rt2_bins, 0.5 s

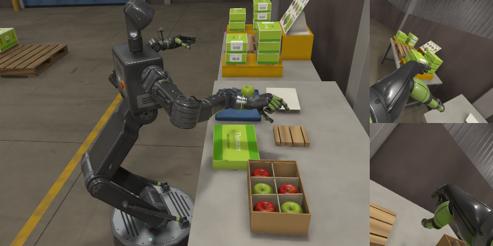R 445 -485 1032, 59 -43 -68, 55 -40 73, 43, tips 15 7 125, 15 87 125, 6 43 74, -10 40 66, -22 39 60. L 448 398 1090, 79 -57 -22, -61 -77 -18, 96, tips 15 12 123, 21 -106 124, 4 -106 125, -13 -107 122, -28 -104 102. Base. Camera -310 -1457 1693, 30 81 -50, 93 -37 -5

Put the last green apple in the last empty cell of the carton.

0 165 216 127 128 130 169 139 128 128 128 128 128 128 128 128 128 128 128 128 128 128 128 128 128 128 128 128 128 0 128 128 128 128 128 128 128 128 128 128 128 128 128 128 128 128 128 128
